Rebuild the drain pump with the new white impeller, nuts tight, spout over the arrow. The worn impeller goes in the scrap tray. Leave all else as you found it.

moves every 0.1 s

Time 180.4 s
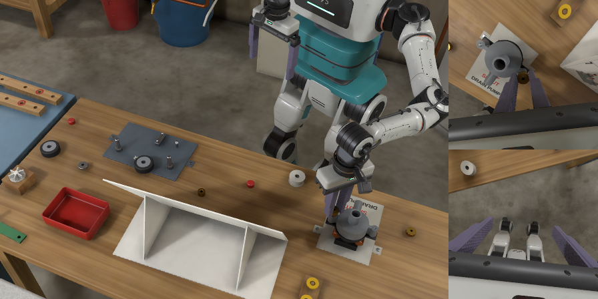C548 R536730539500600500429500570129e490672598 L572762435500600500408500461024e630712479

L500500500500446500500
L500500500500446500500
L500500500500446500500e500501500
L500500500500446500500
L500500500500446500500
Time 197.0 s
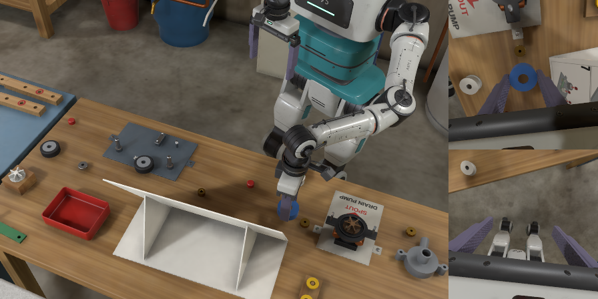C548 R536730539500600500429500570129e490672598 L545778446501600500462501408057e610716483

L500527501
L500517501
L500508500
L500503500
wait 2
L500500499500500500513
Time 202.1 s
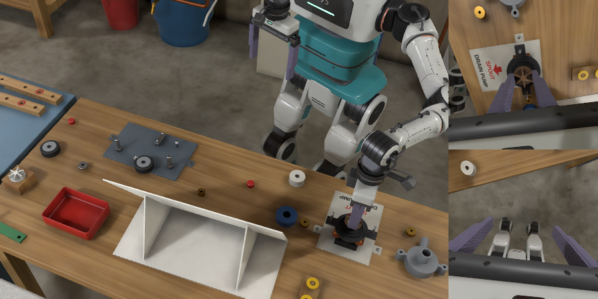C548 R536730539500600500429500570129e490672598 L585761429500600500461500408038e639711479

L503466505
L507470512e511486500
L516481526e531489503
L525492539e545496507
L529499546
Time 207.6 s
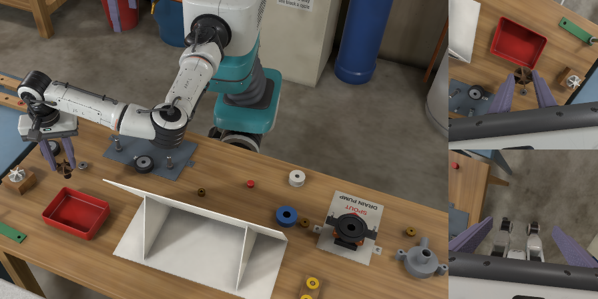C548 R422730599500600500522500598129e448672669 L398750458500600501401500484038e470701450

L509518460
L508526469
L505525482
L502519493
L500510498
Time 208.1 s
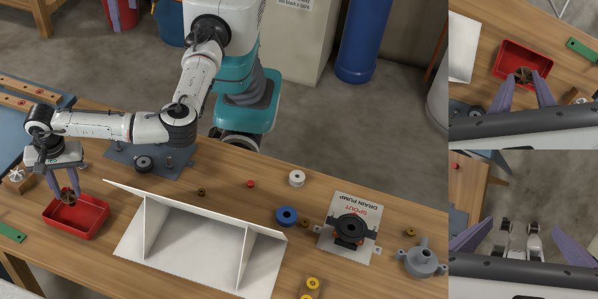C548 R422730599500600500522500598129e448672669 L401762446500600500401500484038e476699448

L500503500
hold
hold
L500509500
L500519500
L500525500
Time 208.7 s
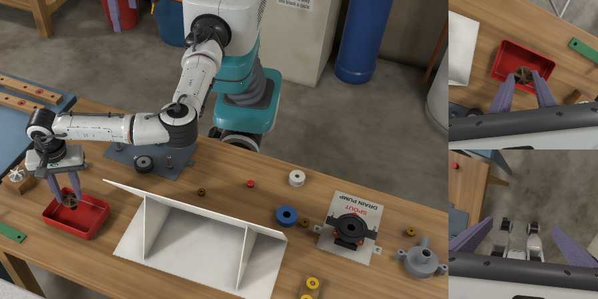C548 R422730599500600500522500598129e448672669 L401766446500600500401500484038e476699448

L500526500
L499521500
L499513500
L500506500
hold
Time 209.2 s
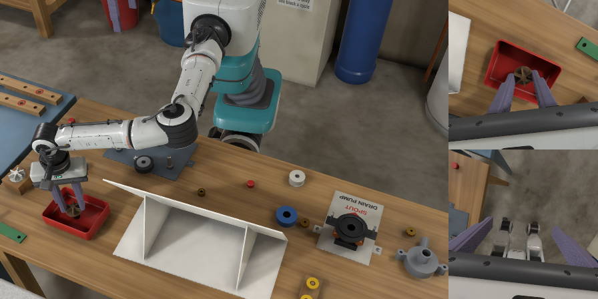C548 R422730599500600500522500598129e448672669 L401776446500600500401500484038e475699448

hold
L500500500500500500524
hold
hold
hold
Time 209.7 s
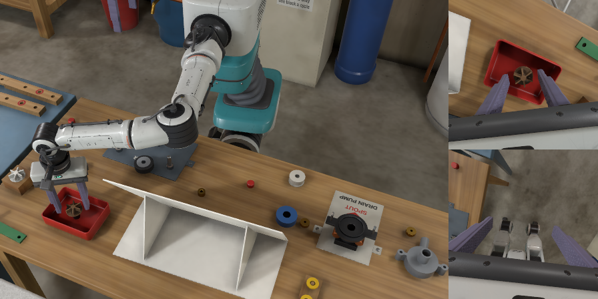C548 R422730599500600500522500598129e448672669 L401776446500600500401500484062e476699448

L500498500
L500489500
L499479501500501500500
L492470506500502500500
L482466512500503500500
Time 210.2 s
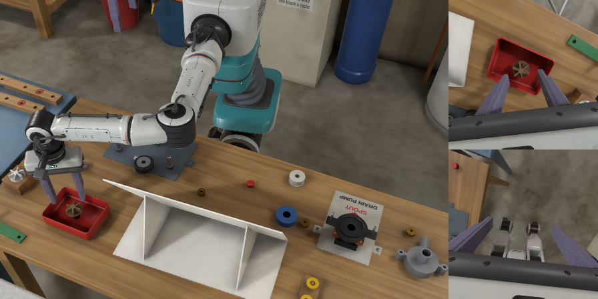C548 R422729599500600500522500598129e448672669 L400767447500600500401500485062e475699448

L469473519500503500500
L459484525500503499500
L454493528500503499500e449514518
L453498529500503500500e452509522
L453500528499503501500e453506526
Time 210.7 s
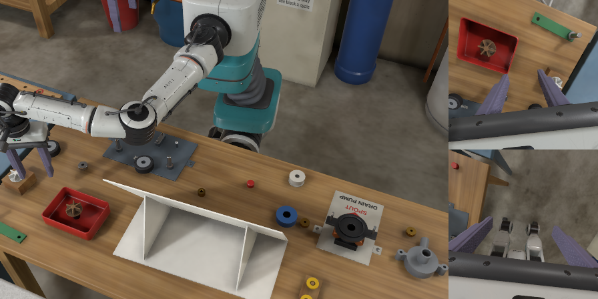C548 R422730599500600500522500598129e448672669 L375759462501600501400501492062e451706457

L454503528499503501500e454506530
L455509528500503501500e457504533
L459515525500503501500e463501533
L472518516499503501500e476503524
L485519507
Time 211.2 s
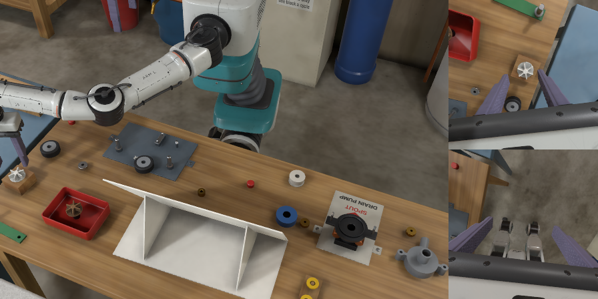C548 R422730600500600500522500598129e448672669 L355765475501600500400501497062e430708474

L495513502
hold
L500500499
hold
L500501500
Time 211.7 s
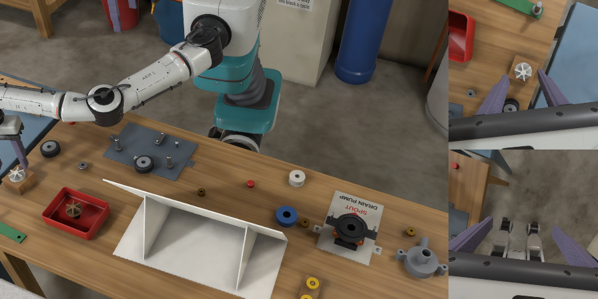C548 R422729600500600500522500598129e448672669 L355767475500600500400500497062e429709475

L500506500
L500512500
L500515500
L500515500
L500513500
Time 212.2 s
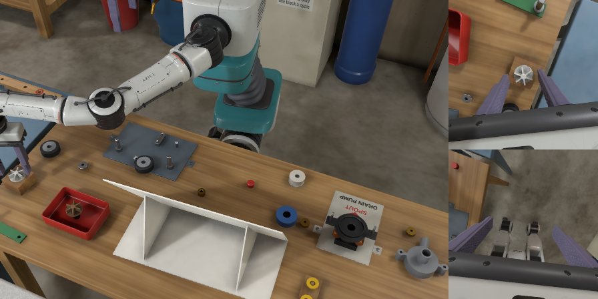C548 R422730599500600500522500598129e448672669 L355774475500600500400500497062e430711475

L500509500
L500504501
L500501500
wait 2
L500500500500499500460
L500500500500499500460
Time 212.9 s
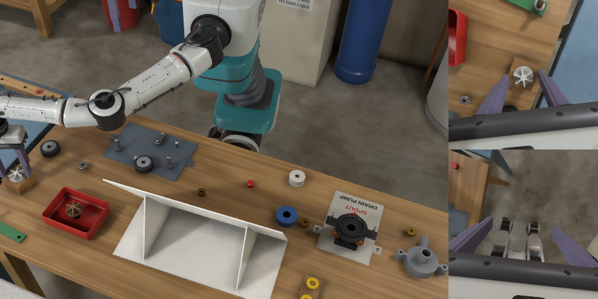C548 R422730599500600500522500598129e448673669 L355776475500600500400500497062e430712475

L500500500500500500460
hold
L500500500500500500460
L500500500500500500490
L500499500500500500490
L500492500500500500490
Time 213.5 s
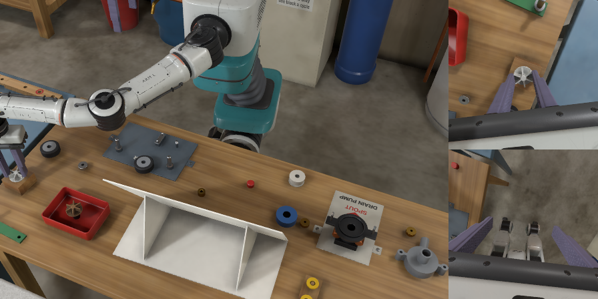C548 R422730599500600500522500598129e448673669 L355776475500600500400500497038e430712475

L500483500
L500475500
L500469501
L503463506
L507460513
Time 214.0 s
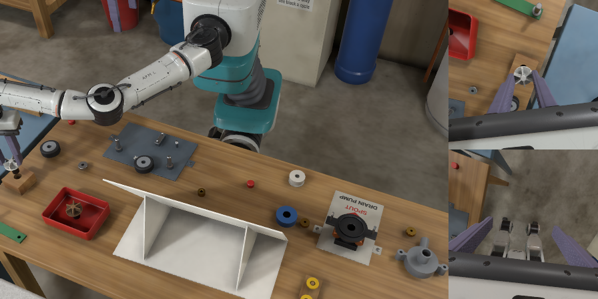C548 R422730599500600500522500598129e448672669 L355761476500600500400500497038e429707475

L513465523
L518474533
L522485539e508497491
L524493543
L525498545
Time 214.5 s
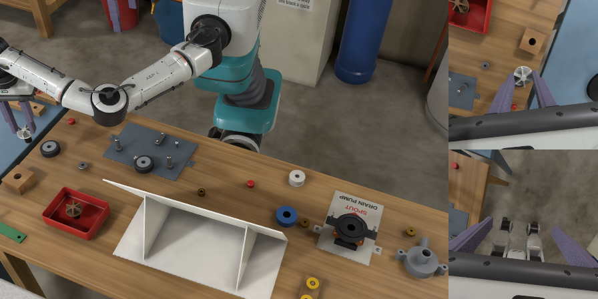C548 R422730599500600500522500598129e448673669 L365748494499600499400499497038e433705471

L524500543
L519501534e502497498
L512501523e501495499
L506501511
L502501504
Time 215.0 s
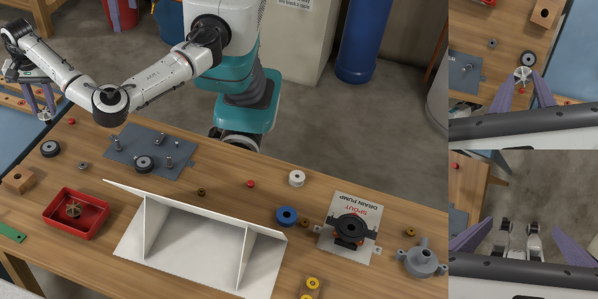C548 R422730599500600500522500598129e448672669 L374748509500600499400500496038e433705470

hold
hold
hold
B497500505
B491500514
B484500523
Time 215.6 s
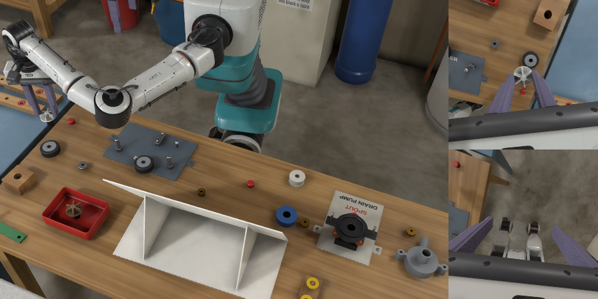C548 R423730598500600500520500598129e448672668 L377749507500600500400500495038e437705468

B478499532
L501499499 B473499541
R500500499 L501499499 B468499549
B463498556
B459497563
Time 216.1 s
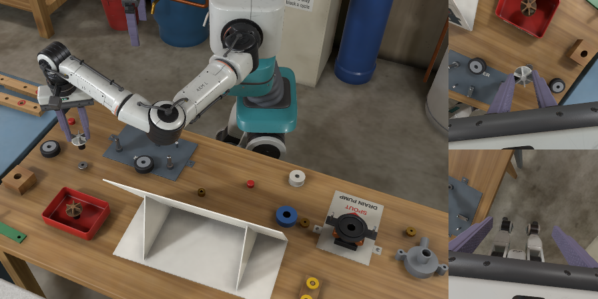C548 R437730580500600500503500600129e450672653 L407749482500600500402500478038e473705455

L501499500 B456497568
B453497572
B450497575
L501500500 B449496578
B448496579
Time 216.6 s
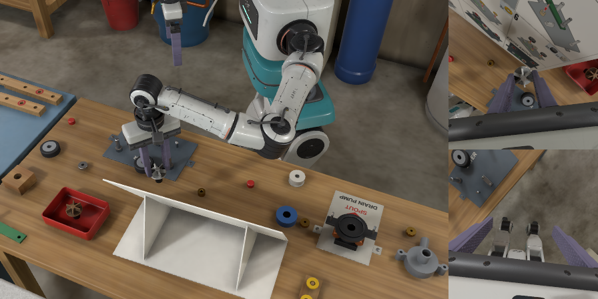C548 R464730558500600500478500598129e459672630 L459749456500600500411500454038e537705446

B449496578
B450496577
R500500500 B451497575
B453497571
B457497566
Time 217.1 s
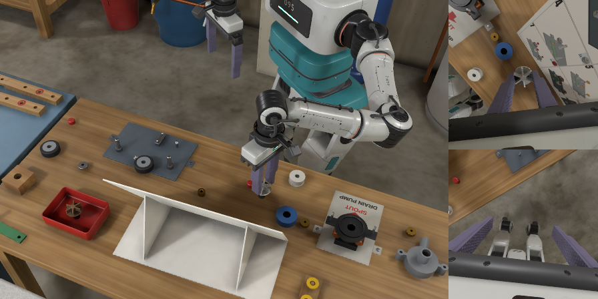C548 R501730543500600500450500587129e475672610 L527749444500600500429500430038e603705457

B461498561
B465498554
L499500500 B469499547
R499500501 B475499539
B481499530
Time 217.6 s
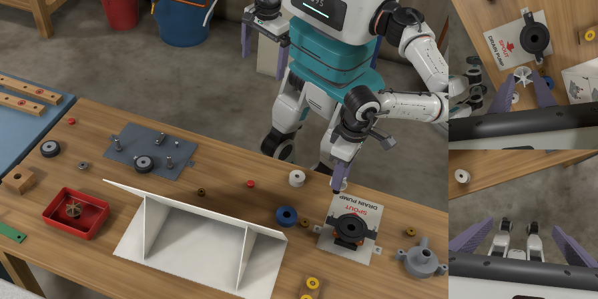C548 R532729539500600500432500573129e488672600 L578749449500600500446500416038e644705475

L498500500 B486500520
B492500511
R499500500 L499500500
hold
hold
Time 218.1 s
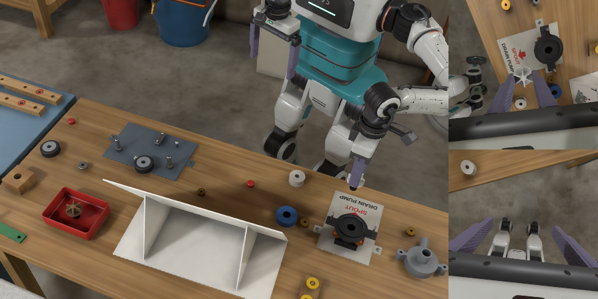C548 R536730539500600500429500570129e491672599 L587749451500600500450500414038e652705480

hold
hold
L500498491
L499497479
L499498465
